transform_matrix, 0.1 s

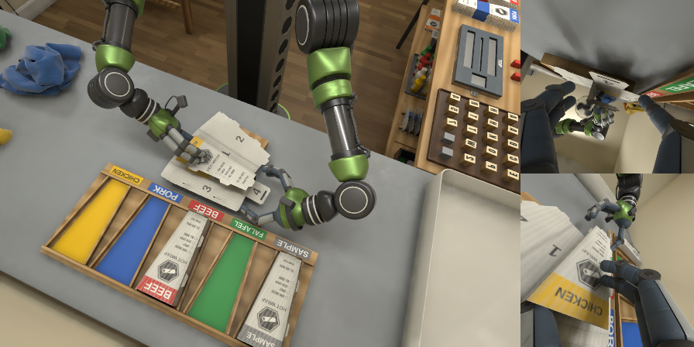R 515 284 84, 4 96 -28, 59 20 78, 35, tips 0 -54 145, 12 -1 140, -12 -4 140. L 488 438 53, -7 -86 -51, 97 7 -25, 90, tips 0 54 145, 12 -53 147, -12 -53 147. Base. Camera 722 564 676, -40 -21 -89, -59 80 7
right matrix: -0.809 0.586 0.041 0.515 0.196 0.204 0.959 0.284 0.554 0.784 -0.279 0.084; gripper: 0.035; thumb: 0.000 -0.054 0.145; index: 0.012 -0.001 0.140; middle: -0.012 -0.004 0.140
left matrix: -0.247 0.967 -0.067 0.488 0.511 0.071 -0.857 0.438 -0.823 -0.246 -0.512 0.053; gripper: 0.090; thumb: 0.000 0.054 0.145; index: 0.012 -0.053 0.147; middle: -0.012 -0.053 0.147
base: 0.000 0.000 0.000

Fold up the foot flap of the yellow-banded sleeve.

right matrix: -0.810 0.585 0.040 0.514 0.198 0.208 0.958 0.283 0.552 0.784 -0.284 0.080; gripper: 0.042; thumb: 0.000 -0.061 0.144; index: 0.012 0.000 0.140
left matrix: -0.147 0.981 -0.125 0.488 0.622 -0.006 -0.783 0.409 -0.769 -0.193 -0.609 0.062; thumb: 0.000 0.053 0.145
